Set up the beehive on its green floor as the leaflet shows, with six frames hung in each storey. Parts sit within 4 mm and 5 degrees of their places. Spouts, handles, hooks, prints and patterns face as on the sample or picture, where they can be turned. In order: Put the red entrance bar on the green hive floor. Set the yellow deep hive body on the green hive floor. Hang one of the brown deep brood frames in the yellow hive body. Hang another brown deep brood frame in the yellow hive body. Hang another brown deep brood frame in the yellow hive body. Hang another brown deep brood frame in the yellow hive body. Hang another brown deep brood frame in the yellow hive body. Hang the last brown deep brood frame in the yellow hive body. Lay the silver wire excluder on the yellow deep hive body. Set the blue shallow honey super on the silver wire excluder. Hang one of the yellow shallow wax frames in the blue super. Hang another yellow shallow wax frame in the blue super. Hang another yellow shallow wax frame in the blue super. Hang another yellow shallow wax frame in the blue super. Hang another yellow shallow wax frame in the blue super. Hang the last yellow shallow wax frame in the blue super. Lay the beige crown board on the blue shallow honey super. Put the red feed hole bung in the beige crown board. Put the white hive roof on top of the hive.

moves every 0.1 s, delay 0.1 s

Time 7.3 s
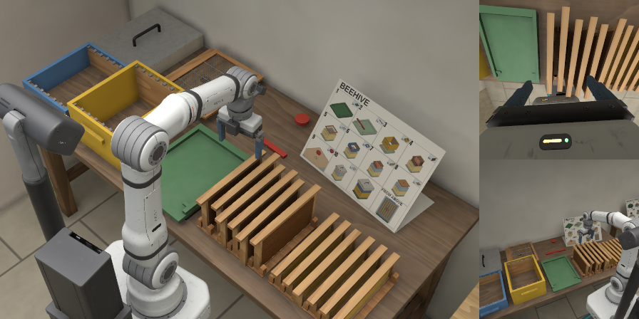C547 R501812554501600500583499445110e449732481

hold
B502500506
B507500521
R500500501 B513501542
B517501561
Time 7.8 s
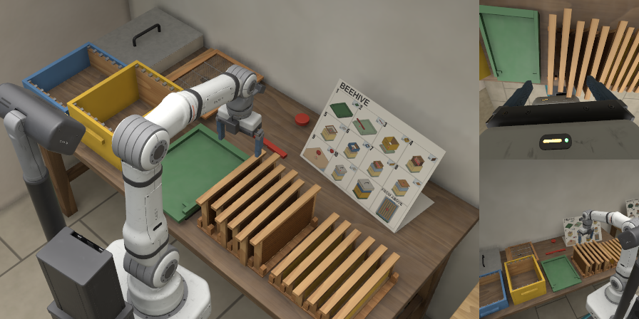C547 R500811558501600500585500447110e450732483

R499500501 B519501573
B518502572
B514502561
B508502542
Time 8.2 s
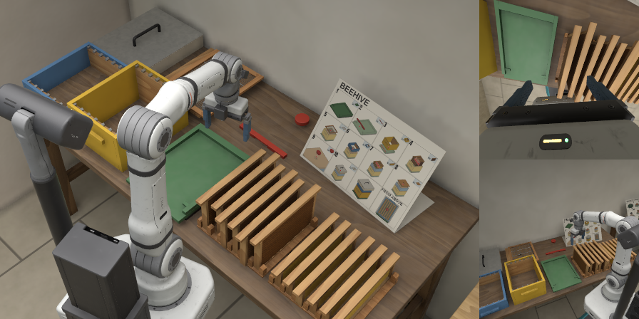C547 R489812572501600500592499460110e451732490

hold
R500500499
R501500499
hold
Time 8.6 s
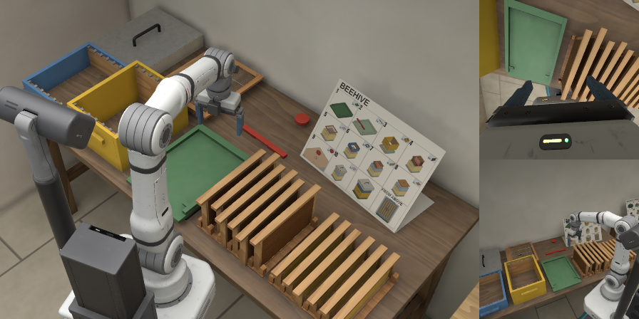C547 R487812574501600500593499463110e451732491

hold
hold
hold
hold
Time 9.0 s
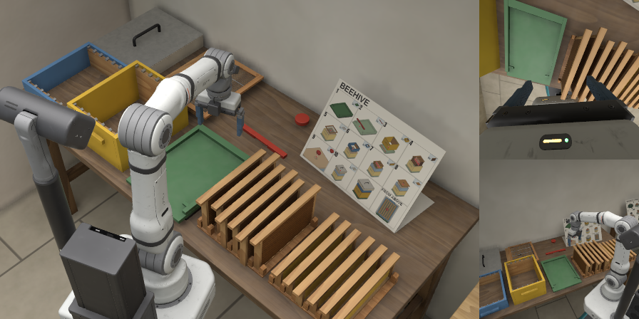C547 R487811574501600500593499463110e451732491

hold
hold
R504507506500496500460 B500500500
R509514513500492500460
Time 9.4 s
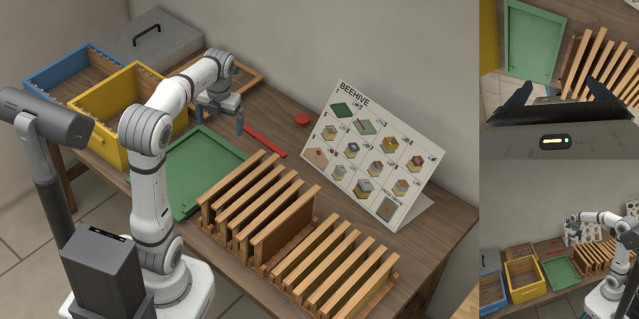C547 R487812574501600500594499465110e451733491

R515524521500488500460
R519530527500484500500
R521534531500482500460
R522535532500481500460
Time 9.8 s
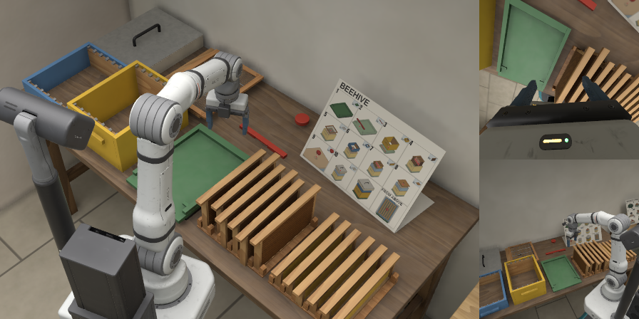C547 R494824584500600499599500485084e457735505

R522535532501481499460
R523536532501481499467
R522535532501481500500
R522535532500481500500
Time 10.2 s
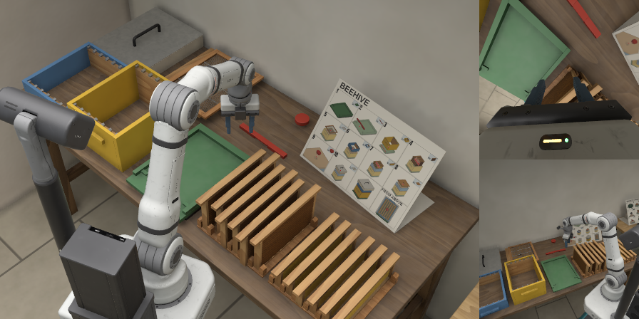C547 R503838598500600500599500512048e466741522

R522535532501481500500
R522536532501481499500
R523536532501481499500
R522535532500480500500
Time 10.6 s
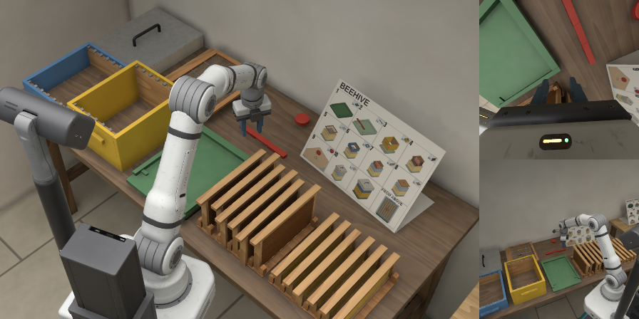C547 R512853611501600500592499539042e475752538

R523535532500481500500
R522535532501481500500
R521534530501482499500
R519531527501483499500
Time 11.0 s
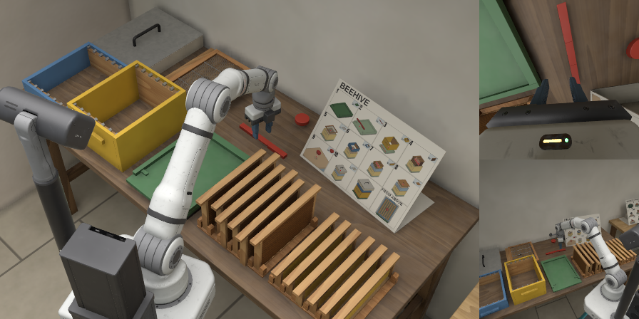C547 R521867624500600500578500562042e483767551

R513527519501488500500
R507521511501494500500
R502511504
hold
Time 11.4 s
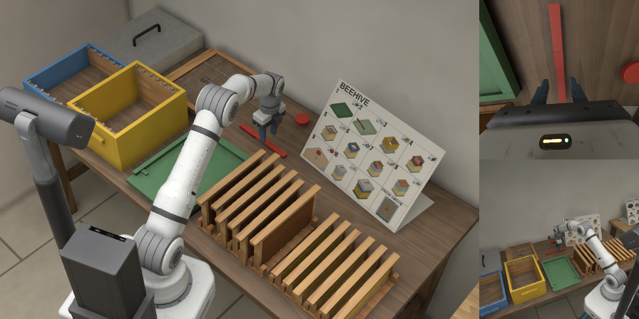C547 R525876630500600501571499571042e486775557

R500500499
hold
R500502500
R500510501499500500500
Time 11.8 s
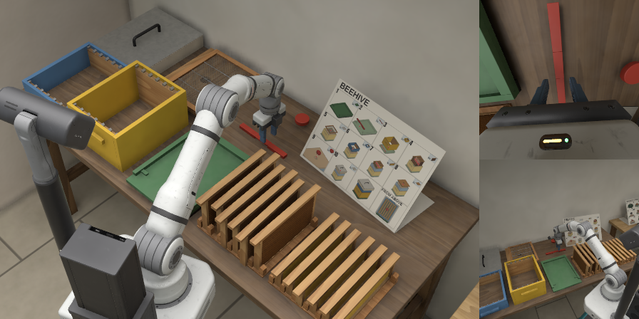C547 R525876630501600501571499570042e486775557

R500520501
R500525500
R500522500
R500513500
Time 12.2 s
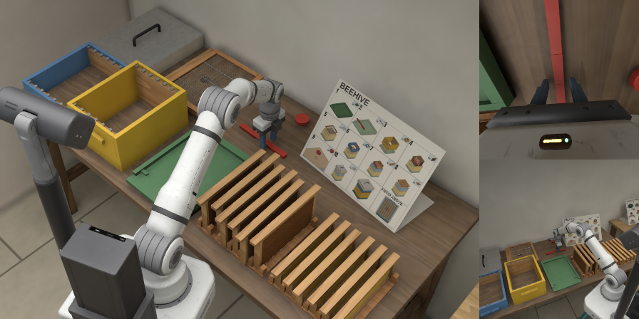C547 R525885630501600500571500571042e487780560

R500505500
hold
R500500500500500500460
hold
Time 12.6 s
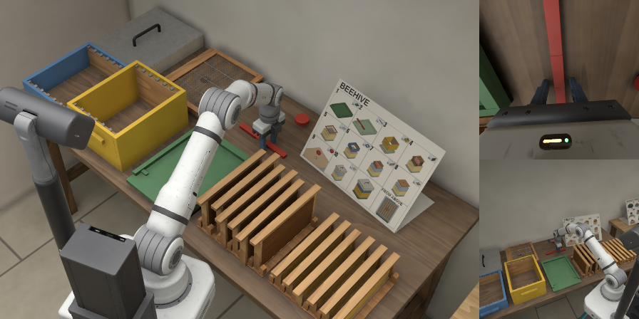C547 R525886630501600500571500571041e488780560

hold
hold
hold
hold
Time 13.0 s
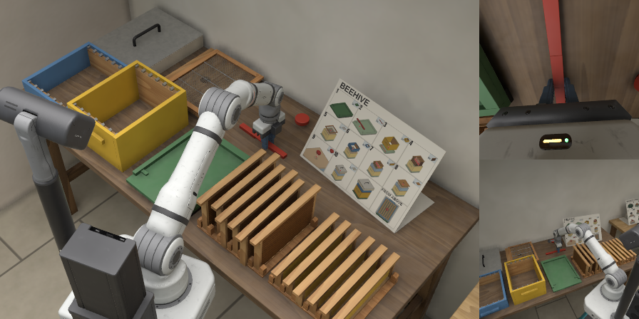C547 R525886630501600500571500571019e488780560

R498495499
R496486497
R488476491
R477471482
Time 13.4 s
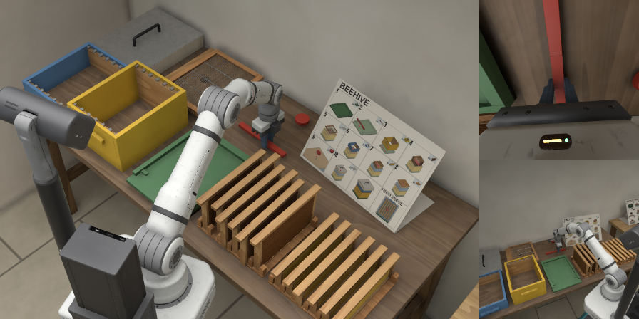C547 R523882629501600500571500570019e486776558

R467471475500499500500
R463472471
R460478469
R457488467
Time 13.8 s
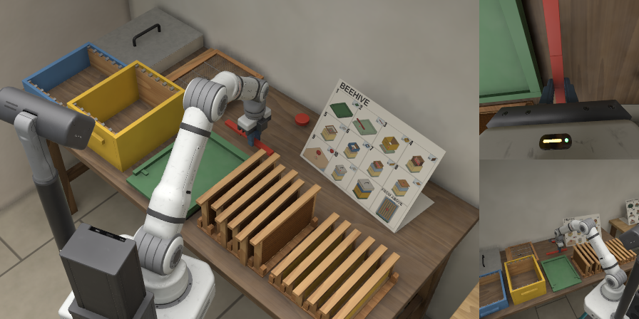C547 R509871617501600500570499571019e476760548

R456496466
R455500466499499501500
R455499466
R455499466500499500500
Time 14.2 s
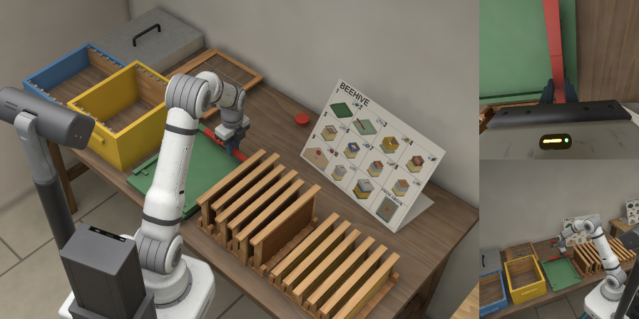C547 R490870604501600500570500572019e467750538

R456499466500499500500
R455500466
R455500467
R455500466500499501500
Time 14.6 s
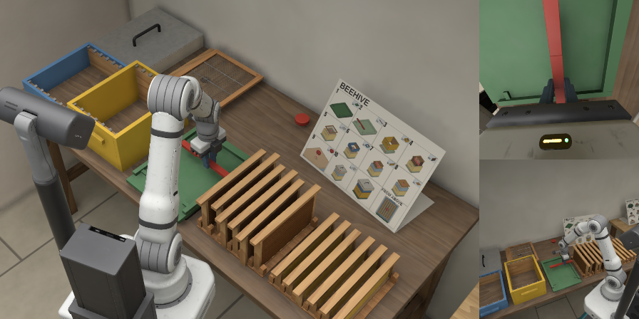C547 R472870590501600500569499572019e458743529

R456500466
R456500466
R456500467499499500500
R458502468
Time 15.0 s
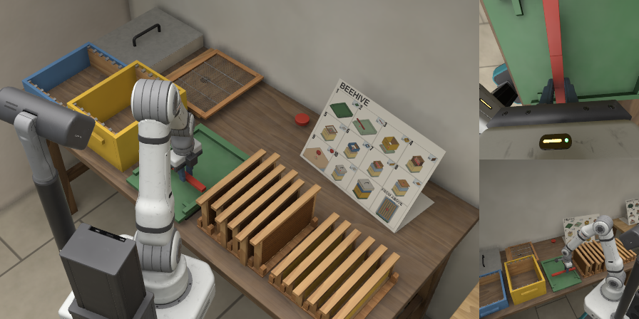C547 R454870576501600500568499573019e450738519

R465504473
R475505481
R485504489
hold
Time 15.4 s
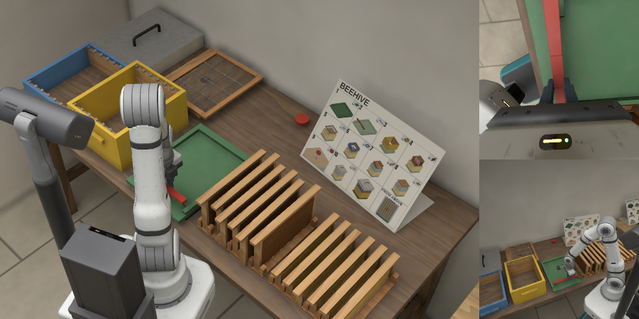C547 R443872567501600500568499574019e446737515

R498500499
hold
hold
R501508501
R501516502501499500500
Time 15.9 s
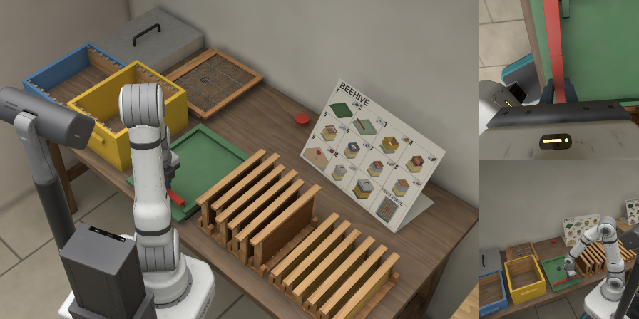C547 R442872567500600500568500574019e446737516

R502519503
R502515502
R501509501
R500504500500500500515
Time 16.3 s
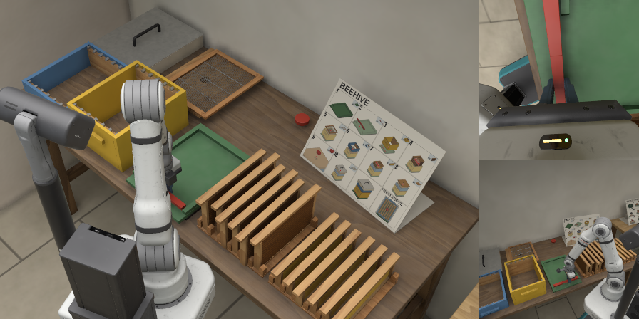C547 R443879568500600501567499574019e445740523

R500501500
hold
hold
hold
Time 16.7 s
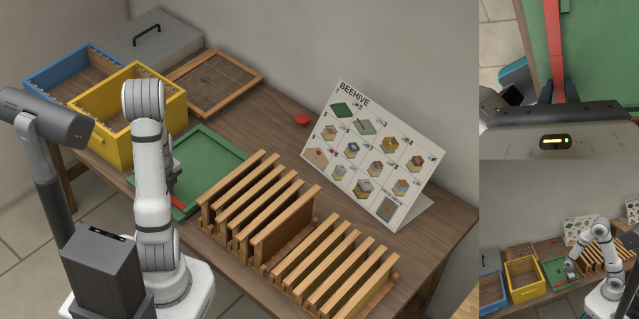C547 R443880568500600501567499574033e445740523

hold
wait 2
R500489500
R500479500
R500474499
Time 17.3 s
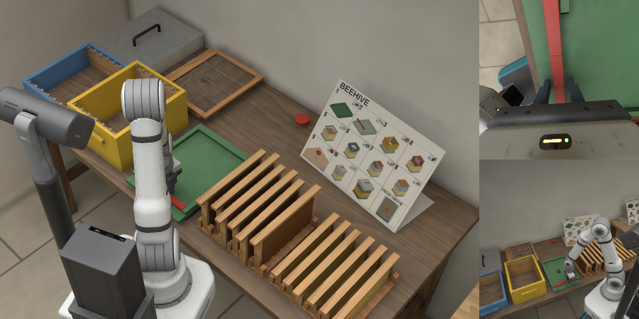C547 R443877568500600501567499574034e446738519

R500478499
R500487500
R500495500
hold
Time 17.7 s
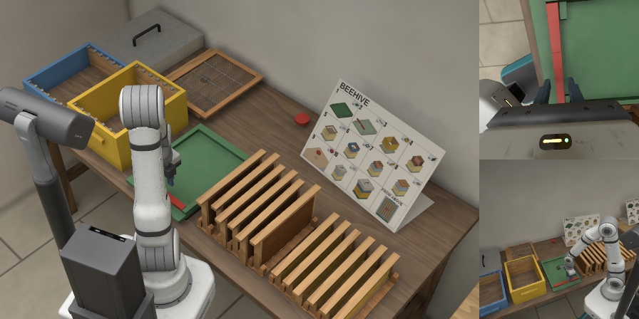C547 R443870568500600501567499574034e446736513

hold
B500500501
B500500511
B500500529
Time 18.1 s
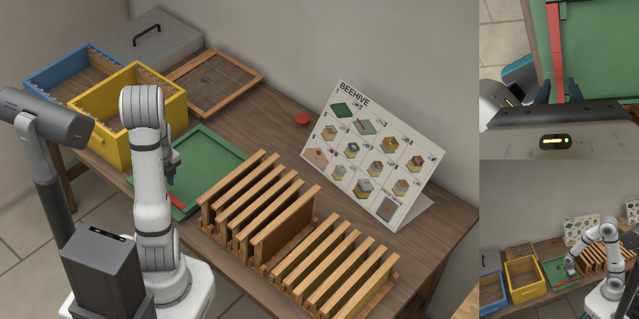C547 R443870568500600501567499574034e446736513

R499500500 B500500550
B500500566
R499500500 B501501572
B501501567
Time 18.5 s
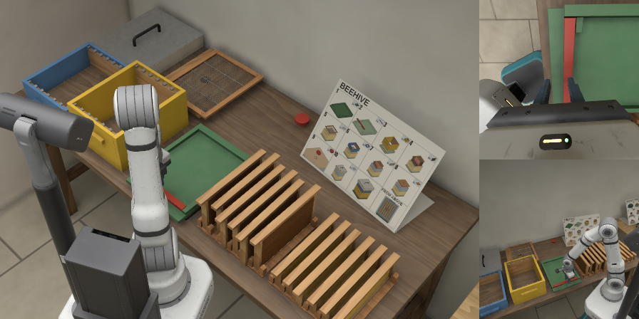C547 R432870567500600501558499581034e441736513

B502501551
hold
hold
hold
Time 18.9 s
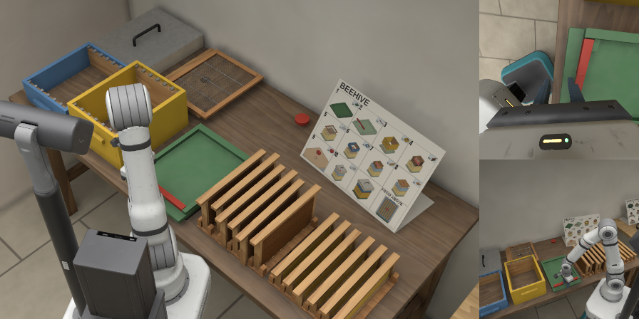C547 R425870566500600501552499585034e438736513

R501500500
hold
hold
hold
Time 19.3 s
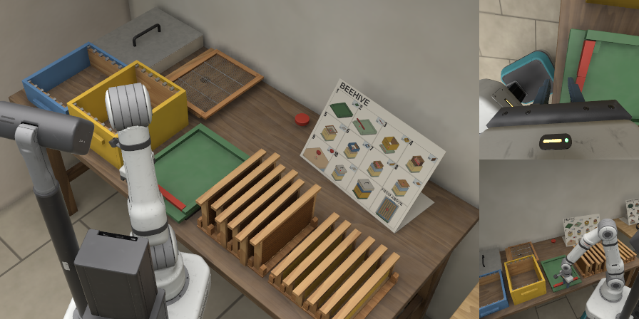C547 R425870566500600501552499586034e438736513

hold
R500489501500501500500 B500500500
R500478503500502500500
R501476510500508500500
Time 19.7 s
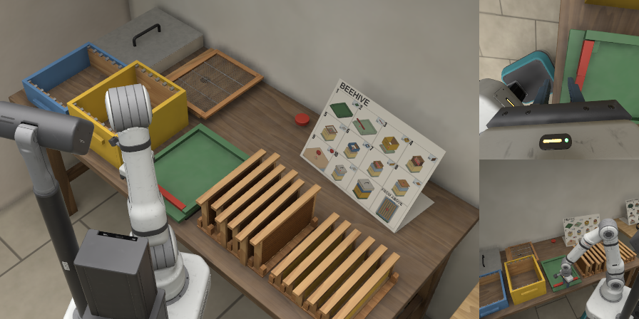C547 R425866567500600501553499585034e439735509

R501481518500515500500
R501485524500519500500
R501486525500520500500
R502487525500520500500
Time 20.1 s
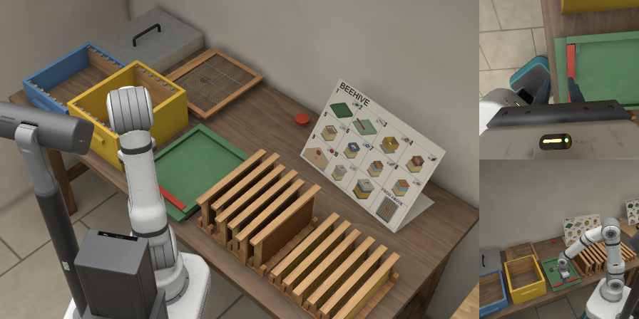C547 R425859575500600501571499570034e440735510

R502488526500520500500
R501487526500520500500
R501487525500520500500
R501487525500520500500
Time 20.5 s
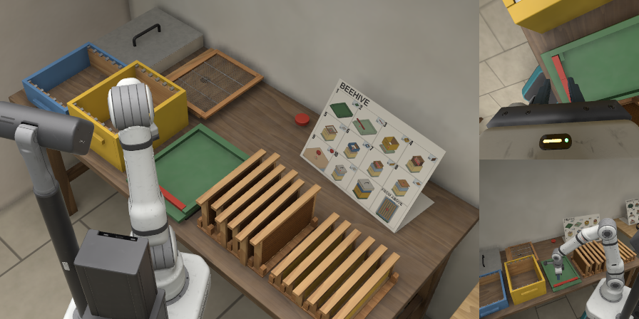C547 R426853586501600501588499547034e440737514

R502487525500520500500
R501487526500520500500
R501487525500520500500
R501487525501520500500
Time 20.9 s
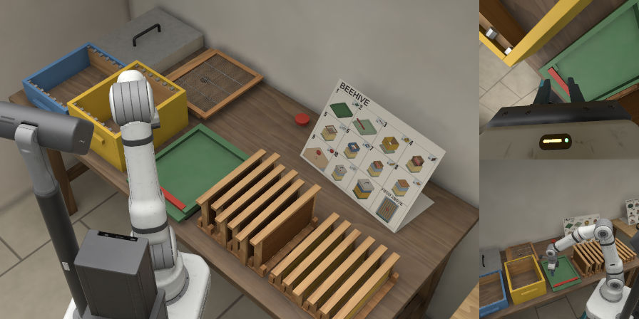C547 R426848596501600500598499520034e439739520

R501487525501520500500
R501487525500520500500
R501488525500520500500
R502490525500520500500
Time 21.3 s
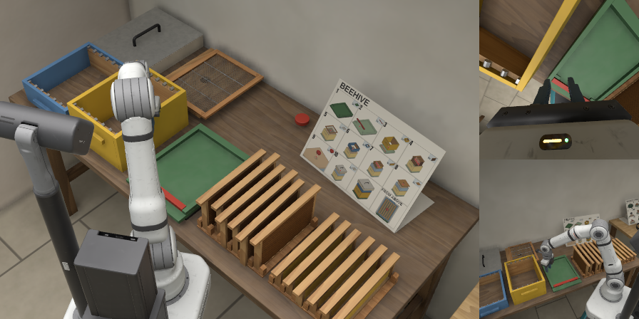C547 R427843606501600500600499491034e439741525

R502491525500520500500
R501492525500520500500
R501493525501520500500
R501494525501520500500
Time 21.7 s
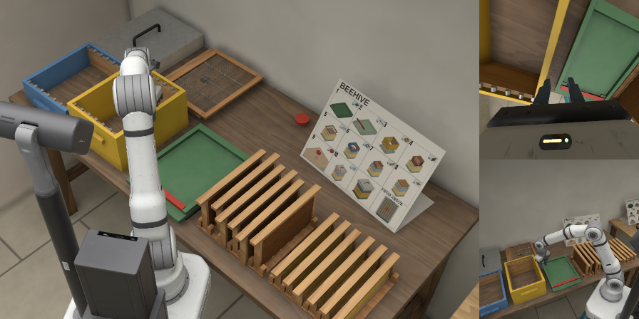C547 R427839616501600500593499463034e439744532

R502495525500520501500
R501495524500519501500
R501496522500518500500
R501502516501513500500
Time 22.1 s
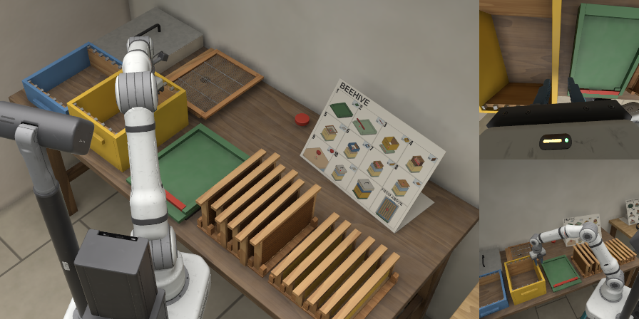C547 R428837626500600500579500439034e439748539

R501508510500508500500
R501508504
hold
hold
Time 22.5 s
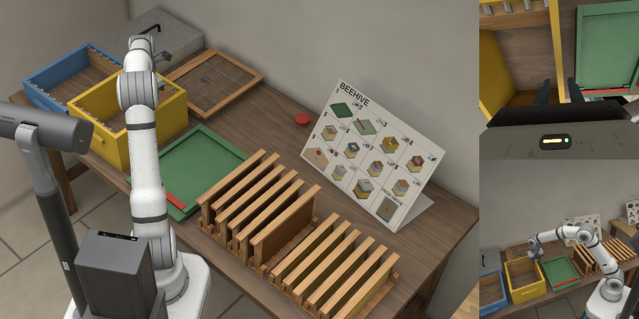C547 R428840629500600500575500434034e438750542

hold
R499509498
R500519497
R500531498
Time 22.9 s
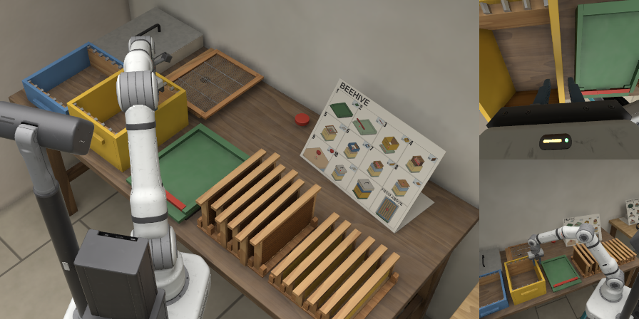C547 R428843628500600500575500434034e438751543

R500538500501500500500
R500541500
R500539500
R500532500
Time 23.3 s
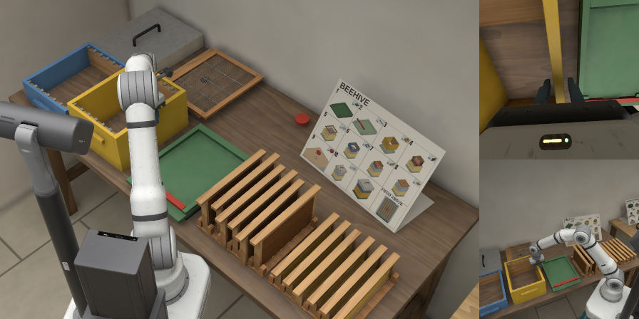C547 R428859629500600501575500434034e438755548

R500523499
R500511500
R500504500
hold
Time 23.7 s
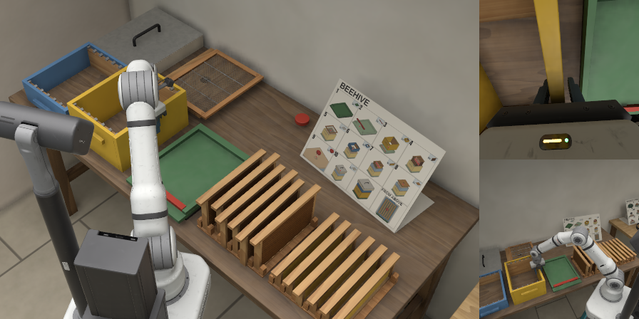C547 R428866629500600501575500434034e437757551

R500499500500500500466
hold
hold
hold
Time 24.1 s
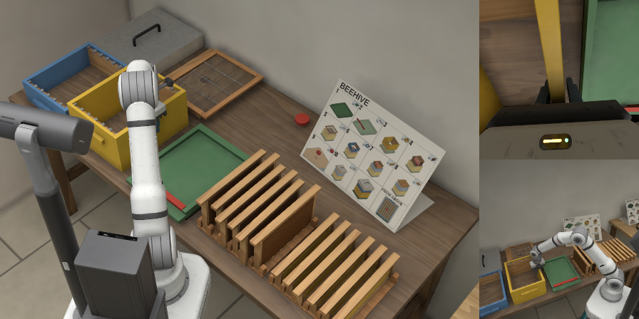C547 R428866629500600501575500434020e437757551

hold
hold
R499498500
R499490500
R501479499
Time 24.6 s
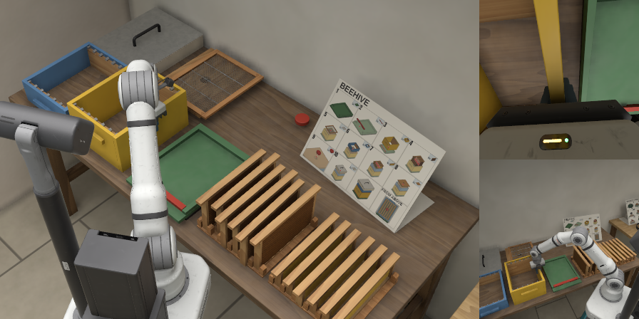C547 R428865628501600500575499434016e437757550

R508466493
R517459485
R527457476
R533468469
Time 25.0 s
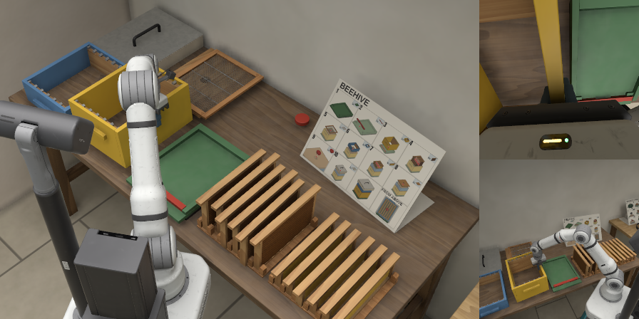C547 R435852622504600498575496434016e440750542

R538483466
R539493464503502503500
R540495463
R540495463
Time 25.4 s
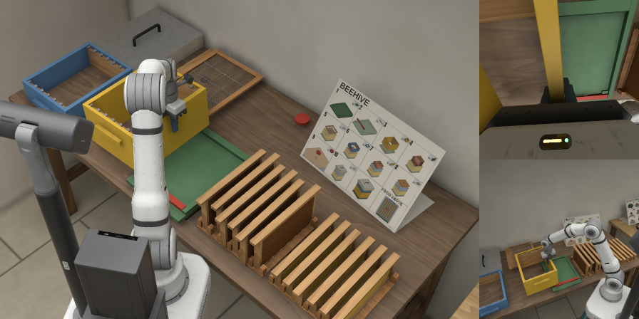C547 R451849608505600498574495433016e446743530

R540496464
R540496464
R539496463
R539495463
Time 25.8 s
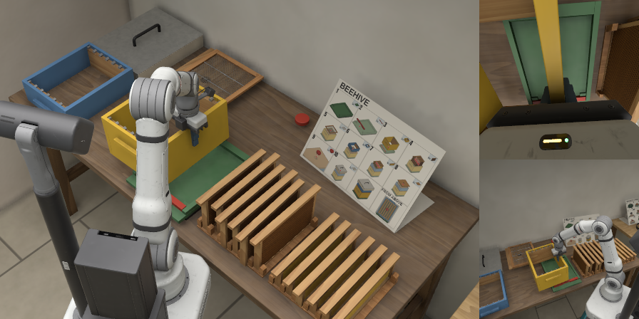C547 R468850593504600498575495434016e452738519

R538496465
R535497469
R527498476504502504500
R517497483
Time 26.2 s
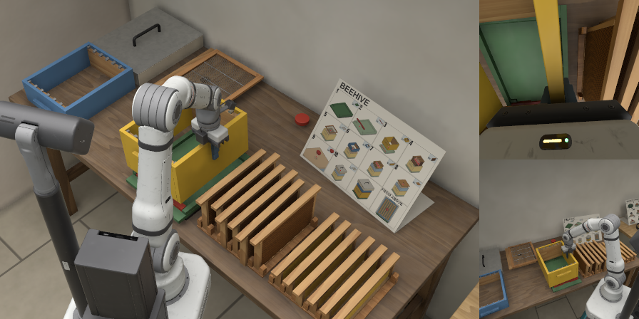C547 R483850580504600498574495433016e455736512

R508496491
hold
hold
hold
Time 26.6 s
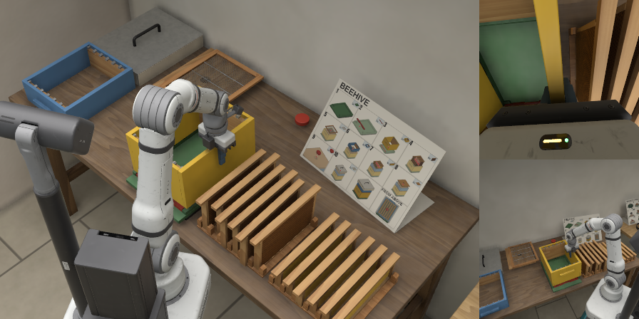C547 R485850578505600497574495432016e455736510

R498496501505500506500
R498497501506500507500
R499501500
R498505500
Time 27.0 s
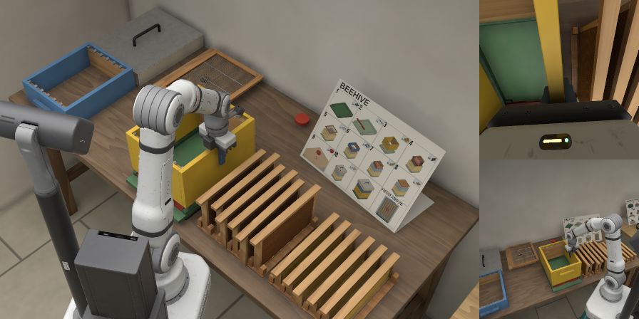C547 R485851578502600500574498432016e456736510

R498508500504500505500
R498506500
R498502499
R498503500501500500518
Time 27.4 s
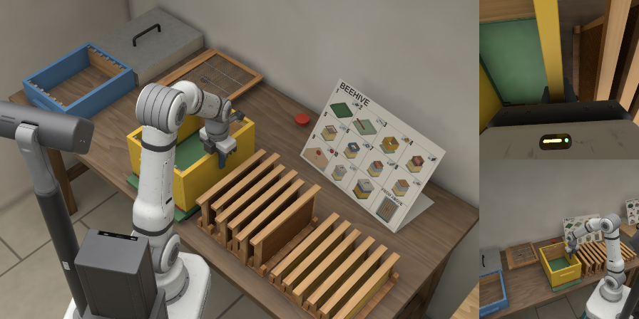C547 R485855578501600500574500433016e457737513

hold
hold
hold
hold
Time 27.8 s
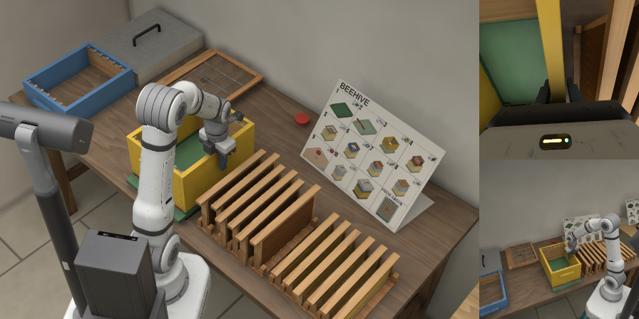C547 R485856578501600501574500433034e457737513

hold
hold
hold
R500490499
R500479499
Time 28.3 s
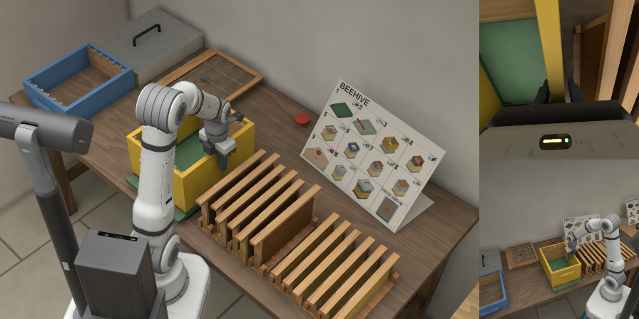C547 R484855578501600501574500433034e457736512

R500465499
R500457498
R501452492
R503456481500500500497
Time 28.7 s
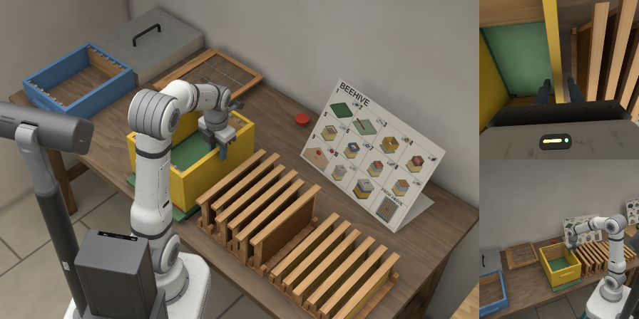C547 R485838577501600501574500433034e453734502

R505474467
R506495455
R506511453499500501500
R505517458
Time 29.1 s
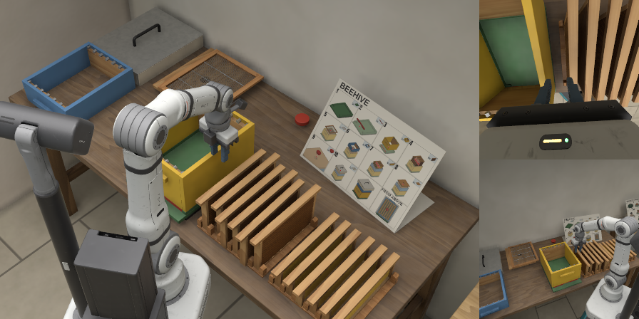C547 R487834560501600501574500433031e447732488

R504519472
R502517486
R501510496
R500504499
